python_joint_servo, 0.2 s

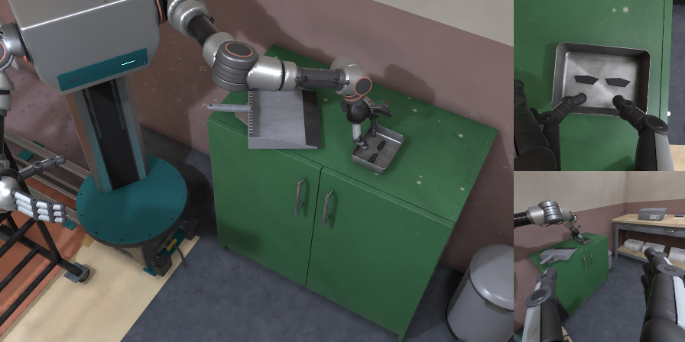R joints 39 21 12 95 -85 96 -132, 568 -229 1112, 27 95 -16, 96 -28 -1, 126, tips 0 -75 145, 23 74 147, 0 74 147, -23 74 147. L joints 96 -4 107 81 -78 -57 38, 579 628 844, 36 22 -90, 52 -85 0, 39, tips 0 29 145, 23 -103 129, 0 -27 146, -23 -99 133. Torso joints 614. Base. Camera 1496 -212 2180, -56 29 -78, 46 89 0
right.servo_j([0.682, 0.371, 0.217, 1.656, -1.492, 1.672, -2.308])
right.gripper.move(0.126)
right.move_thumb(0.000, -0.075, 0.145)
right.move_index(0.023, 0.074, 0.147)
right.move_middle(0.000, 0.074, 0.147)
right.move_ring(-0.023, 0.074, 0.147)
left.servo_j([1.679, -0.067, 1.876, 1.419, -1.368, -0.997, 0.657])
left.gripper.move(0.039)
left.move_thumb(0.000, 0.029, 0.145)
left.move_index(0.023, -0.103, 0.129)
left.move_middle(0.000, -0.027, 0.146)
left.move_ring(-0.023, -0.099, 0.133)
torso.move(0.614)
base.move(0.000, 0.000, 0.000)

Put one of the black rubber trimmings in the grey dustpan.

right.servo_j([0.683, 0.370, 0.215, 1.655, -1.493, 1.671, -2.309])
left.servo_j([1.685, -0.062, 1.832, 1.361, -1.444, -1.064, 0.592])
left.gripper.move(0.031)
left.move_thumb(0.000, 0.026, 0.145)
left.move_middle(0.000, -0.024, 0.146)
left.move_ring(-0.023, -0.103, 0.129)
